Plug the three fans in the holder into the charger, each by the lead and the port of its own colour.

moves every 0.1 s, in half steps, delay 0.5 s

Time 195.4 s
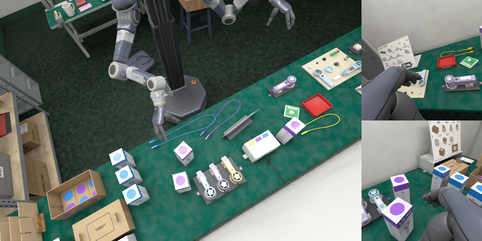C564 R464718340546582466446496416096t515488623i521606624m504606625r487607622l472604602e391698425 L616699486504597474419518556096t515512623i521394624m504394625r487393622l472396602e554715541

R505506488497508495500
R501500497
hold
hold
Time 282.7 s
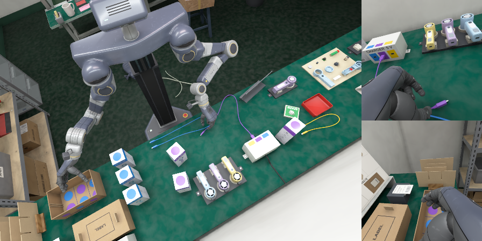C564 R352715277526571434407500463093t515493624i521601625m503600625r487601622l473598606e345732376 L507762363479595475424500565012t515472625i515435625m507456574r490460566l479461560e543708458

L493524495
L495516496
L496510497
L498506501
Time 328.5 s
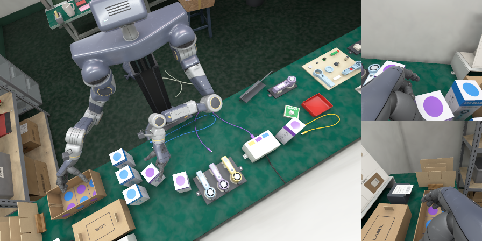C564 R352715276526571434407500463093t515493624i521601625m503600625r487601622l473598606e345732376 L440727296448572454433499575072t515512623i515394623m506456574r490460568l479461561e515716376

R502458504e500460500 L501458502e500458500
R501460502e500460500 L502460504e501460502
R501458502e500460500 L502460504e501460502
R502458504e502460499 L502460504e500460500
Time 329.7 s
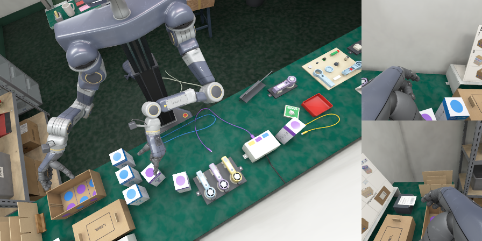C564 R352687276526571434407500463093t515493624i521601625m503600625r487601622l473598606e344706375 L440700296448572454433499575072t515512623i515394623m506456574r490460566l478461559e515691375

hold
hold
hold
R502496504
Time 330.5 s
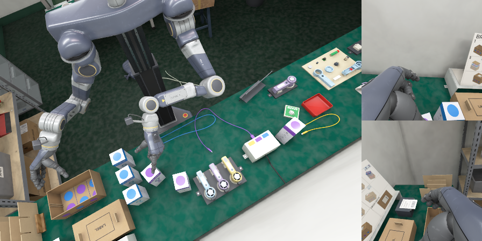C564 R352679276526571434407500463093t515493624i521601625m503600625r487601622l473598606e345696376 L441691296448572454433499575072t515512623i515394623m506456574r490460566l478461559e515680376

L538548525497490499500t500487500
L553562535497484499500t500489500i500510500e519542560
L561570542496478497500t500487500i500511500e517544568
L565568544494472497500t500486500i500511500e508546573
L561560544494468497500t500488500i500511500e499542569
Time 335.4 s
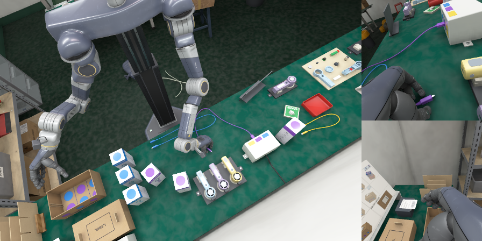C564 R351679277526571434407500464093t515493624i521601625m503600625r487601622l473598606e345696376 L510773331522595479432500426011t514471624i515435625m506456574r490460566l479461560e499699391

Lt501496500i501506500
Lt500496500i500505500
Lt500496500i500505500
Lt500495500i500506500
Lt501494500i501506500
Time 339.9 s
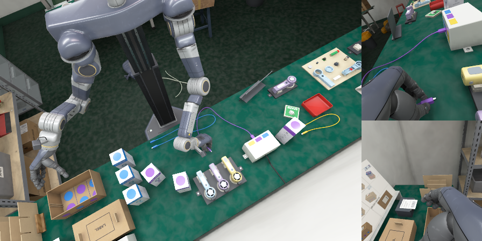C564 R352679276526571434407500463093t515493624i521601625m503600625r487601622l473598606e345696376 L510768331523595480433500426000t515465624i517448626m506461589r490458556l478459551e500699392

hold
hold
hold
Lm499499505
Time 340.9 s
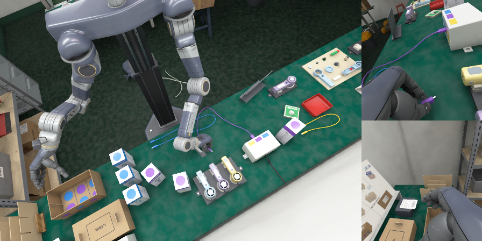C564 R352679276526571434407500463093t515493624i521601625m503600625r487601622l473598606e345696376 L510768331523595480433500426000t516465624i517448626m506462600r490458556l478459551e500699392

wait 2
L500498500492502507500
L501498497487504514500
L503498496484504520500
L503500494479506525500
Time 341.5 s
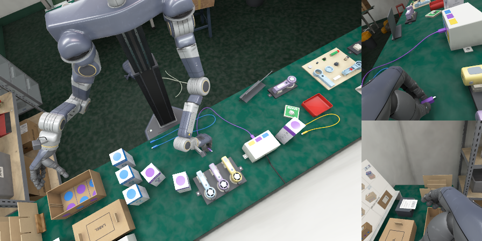C564 R352679276526571434407500463093t515493624i521601625m503600625r487601622l473598606e345696376 L510768331523595480433500426000t516465624i517448626m506461609r490458556l478459551e500699392

L502500492476508527500
L502498492476508527500e510516547
L501498493476506527500
L500500491476506527500
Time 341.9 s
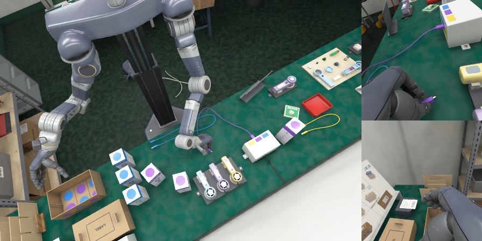C564 R352679276526571434407500463093t515493624i521601625m503600625r487601622l473598606e345696376 L510767330515595474432491427000t516465624i517448626m506460609r490458556l478459551e501701395

L502500492476508527500
L502500492478508526500
L502502492478508526500
L502502492477508529500
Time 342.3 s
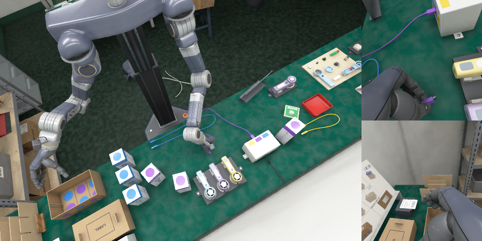C564 R352679276526571434407500463093t515493624i521601625m503601625r487601622l473598606e345696376 L510767327494590458433465435000t516465624i517448626m505460609r490458556l478459551e504705406

L501502493477506529500
L501502493476506527500
L502502495478508526500
L503502496478508526500
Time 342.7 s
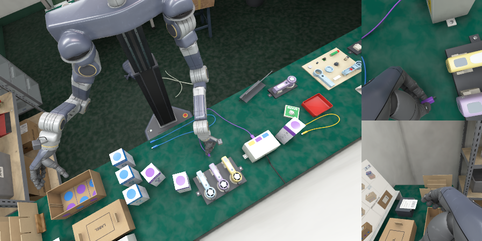C564 R352679276526571434407500463093t515493624i521601625m503600625r487601622l473598606e345696376 L509767324474579444439442446000t516465624i517448626m505460609r490458556l478459551e502707415

L502504495476506527500
L502504495476506527500
L503502496478508526500
L503502496478508526500
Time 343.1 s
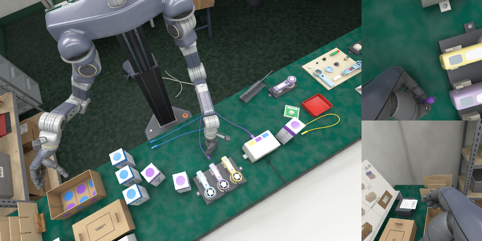C564 R352679276526571434407500463093t515493624i521601625m503600625r487601622l473598606e345696376 L508767322456560433451422462000t516465624i517448626m505460609r490458556l478459551e499709421

L500502496480506522500
L501502497484504520500
L500502500488504516500
L500500500491502509500
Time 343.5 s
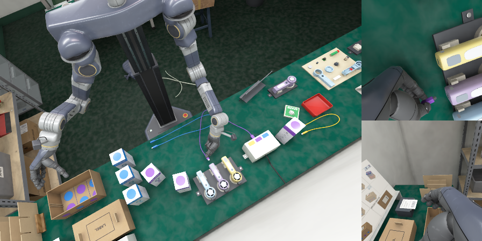C564 R352679276526571434407500463093t515493624i521601625m503600625r487601622l473598606e345696376 L508767320442537427467408479000t516465624i517448626m505460609r490458556l478459551e498709423

hold
hold
hold
hold
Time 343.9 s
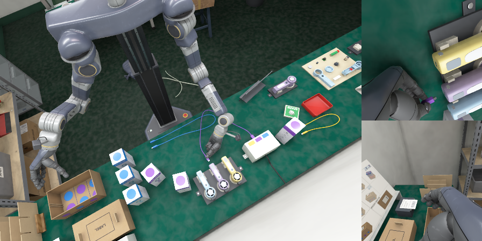C564 R352679276526571434407500463093t515493624i521601625m503600625r487601622l473598606e345696376 L508767318435517426483402493000t516465624i517448626m505460609r490458556l478459551e500709421

L499500503
hold
L499500503
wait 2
L504498498500504500500
L507500492499506498500
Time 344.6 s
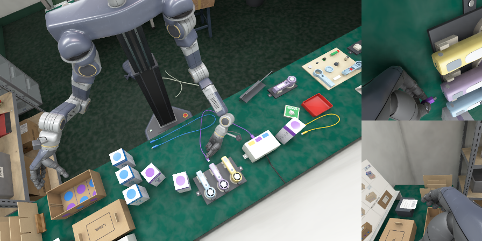C564 R352679276526571434407500463093t515493624i521601625m503600625r487601622l473598606e345696376 L508767318434513426485401495000t516465624i517448626m505460609r490458556l478459551e501708421

L509500488499506498500
L508500489499504498500
L507498492
L504498495500502500500
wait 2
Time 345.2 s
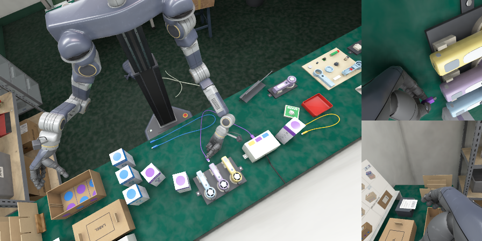C564 R352679276526571434407500463093t515493624i521601625m503600625r487601622l473598606e345696376 L508767317432513428485401496000t516465624i517448626m505460609r490458556l478459551e502708419

hold
Lm499497505
hold
hold
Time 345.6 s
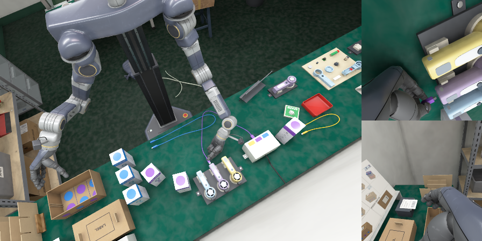C564 R352679276526571434407500463093t515493624i521601625m503600625r487601622l473598606e345696376 L509767315431514429484401496000t516465624i517448626m505460609r490458556l478459551e505707416

Lm500498502
Lm500497502
Lm500496503
hold
L501500502m500500501
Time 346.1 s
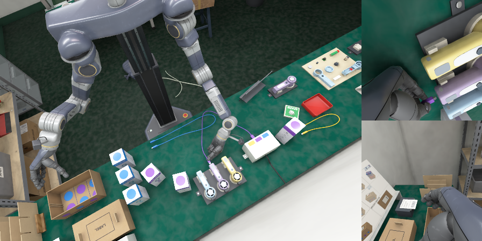C564 R352679276526571434407500463093t515493624i521601625m503600625r487601622l473598606e345696376 L509767315430514429484401496000t516465624i517448626m505458613r490458556l478459551e505707416

hold
hold
L504500498499502498500m500499500
L506500494499504498500m500498500e518492490
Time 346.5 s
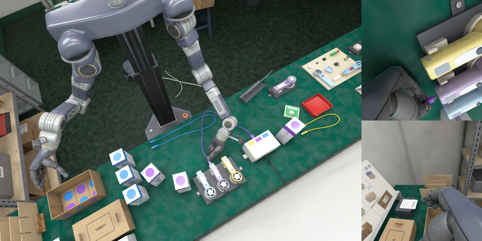C564 R352679276526571434407500463093t515493624i521601625m503600625r487601622l473598606e345696376 L509767315430514429484401496000t517465624i517448626m505457614r490458556l478459551e505707416

L505498493
L506500494
L506500494
L507500492m500499502
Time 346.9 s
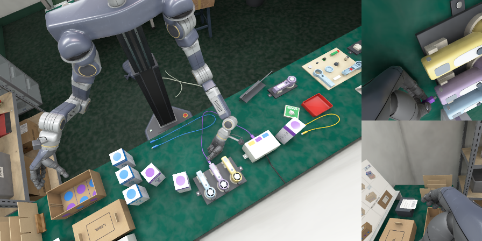C564 R352679276526571434407500463093t515493624i521601625m503600625r487601622l473598606e345696376 L510767315430514429484401496000t517465624i517448626m505458614r490458556l478459551e505707416

L509500491m500498503
L509500488m499497504
hold
L507498492
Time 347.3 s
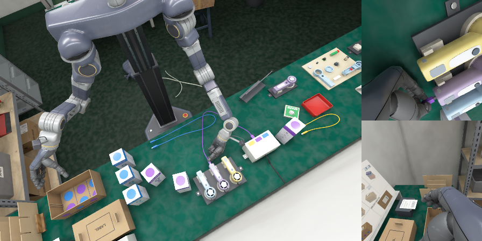C564 R352679277526571434407500463093t515493624i521601625m503600625r487601622l473598606e345696376 L510767314429514431483401497000t517465624i517448626m505458613r490458556l478459551e508705414

Lm499497503
hold
hold
L506498490
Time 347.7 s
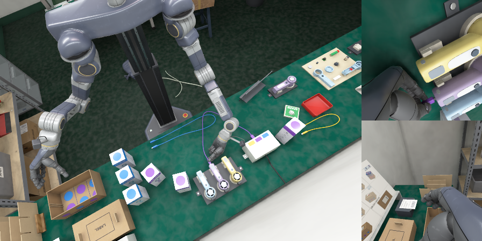C564 R352679277526571434407500463093t515493624i521601625m503600625r487601622l473598606e345696376 L511767313429515431483401496000t516466625i517448626m505459613r490458556l478459551e509705413

L508498489
L508496486
hold
hold
L509496484
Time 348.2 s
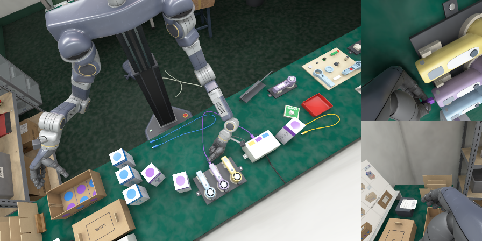C564 R352679277526571434407500463093t515493624i521601625m503600625r487601622l473598606e345696376 L511767313429514431483401497000t516465624i517448626m505459613r490458556l478459551e509705413

hold
L510496481
L512496480m499498502
hold
hold
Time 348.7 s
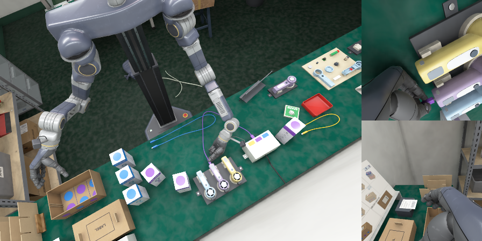C564 R352679277526571434407500463093t515493624i521601625m503600625r487601622l473598606e345696376 L511767313428514432483401497000t516465624i517448626m505459613r490458556l478459551e509705412

hold
L507496487
L504496491
L503498496499498498500
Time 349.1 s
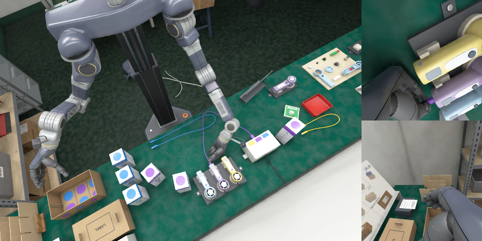C564 R352679277526571434407500463093t515493624i521601625m503600625r487601622l473598606e345696376 L511767313428514432484401497000t516465624i517448626m505459612r490458556l478459551e510704412

L500498500
L497500504
L498500508
hold
hold
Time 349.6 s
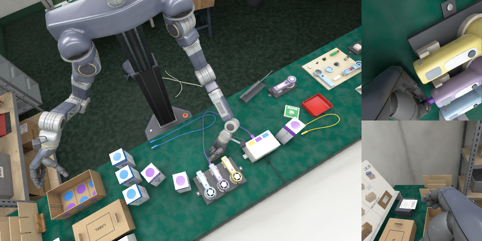C564 R352679277526571434407500464093t515493624i521601625m503600625r487601622l473598606e345696376 L511767312429514431483401497000t516465624i517448626m505459613r490458556l478459551e509704412

hold
Lm500499501
Lt502486495i502513495
L499500503t501495499i501504499
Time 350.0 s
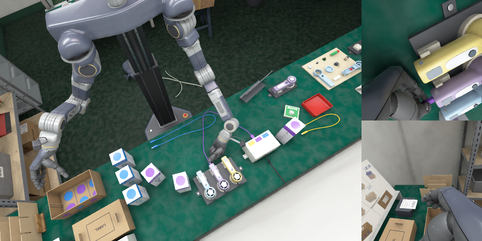C564 R352679276526571434407500464093t515493624i521601625m503601625r487601622l473598606e345696376 L511767313429514431483402497000t517465624i517448626m505458613r490458556l478459551e508705414

L500500500t500501500i500499500m500499500
L500498500t500502500i500498500m500500499
L500496500t500503500i499497500m500500499
Lt500504500i499496500m500500501
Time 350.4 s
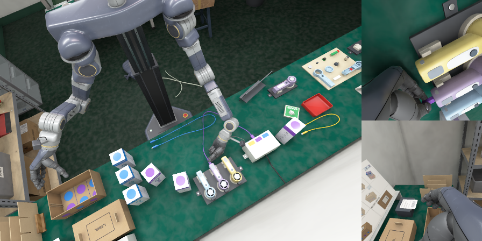C564 R352679276526571434407500464093t515493624i521601625m503601625r487601622l473598606e345696376 L511767313429514431483402497000t517465624i517448626m505458614r490458556l478459551e508705414

L504496503t499508500i498487499m502504484r500501504l500500503
L512494509t499504500m502501466l500501503
L518494517i499491500m502499467r500501507l501502506
L522492529t499499500i500498500l500501503
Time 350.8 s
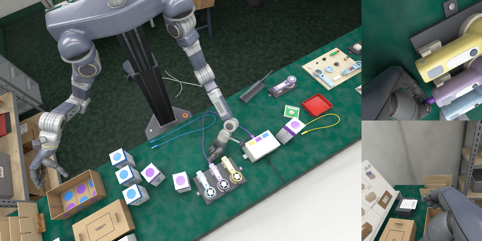C564 R352679276526571434407500463093t515493624i521601625m503600625r487601622l473598606e345696376 L511767313429515431483402497000t517467625i517446626m505458613r490458556l478459551e508705414

L523486533m500499496r500500504l500500503
L515472528m499498497l500500502
L506462519m499498497r500500502l501501502
L499462514500500500500l500500502
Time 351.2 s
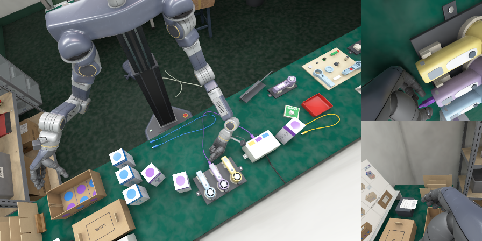C564 R352679276526571434407500463093t515493624i521601625m503600625r487601622l473598606e345696376 L512767314429515431483402497010t516473625i515435625m507462588r490459560l478460554e508705414

L497466511l500500502
L498480505m500500499l500500501
hold
hold
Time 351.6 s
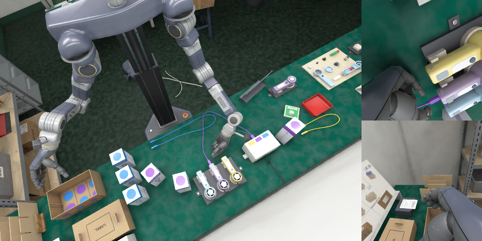C564 R352679276526571434407500463093t515493624i521601625m503600625r487601622l473598606e345696376 L516762320429515431483402497012t515473625i515434625m507458577r490459565l478461558e507707418

hold
L487490500503502494500
L471482497510506485500
L458476493515508478500
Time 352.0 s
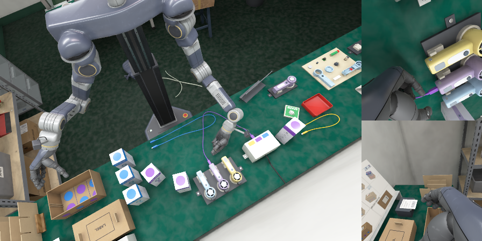C564 R352679276526571434407500464093t515493624i521601625m503600625r487601622l473598606e345696376 L516757321430515431482402497012t515473625i515434625m506457575r490460566l478461560e504708421

L448474492517510473500
L441476491519512472500e505498493
L439480492519512472500e515496485
L440484494519514472500
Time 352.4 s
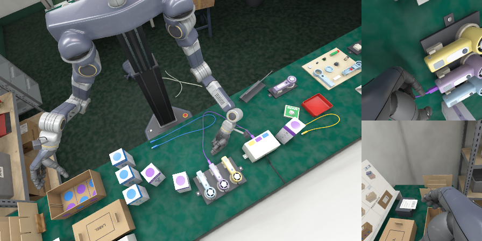C564 R352679276526571434407500463093t515493624i521601625m503600625r487601622l473598606e345696376 L514756321429519432479402495012t515473625i515435625m506457574r490460566l479461560e504708421

L439486497517514473500
L438488499516514471500
L436492503516516471500
L435494506514518472500
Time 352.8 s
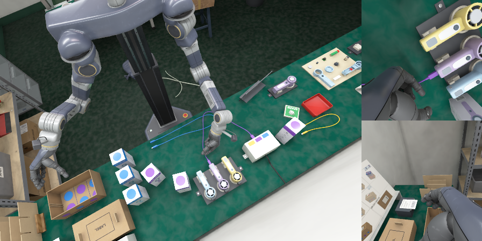C564 R352679276526571434407500464093t515493624i521601625m503600625r487601622l473598606e345696376 L502751319430542442459410484012t515473625i515435625m506457574r490460566l479461560e503708421

L434496509512520473500
L432498514510522472500
L434500520508522473500
L434500525506524474500e493490467
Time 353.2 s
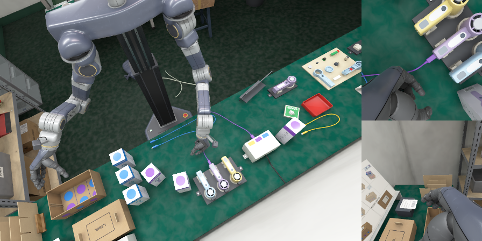C564 R352679276526571434407500464093t515493624i521601625m503600625r487601622l473598606e345696376 L489750319437564456438425479012t515473625i515435625m506457574r490460566l479461560e505707415

L435502526502526474500e492490468
L437504530500526475500
L439504533498528476500
L439504535496530480500
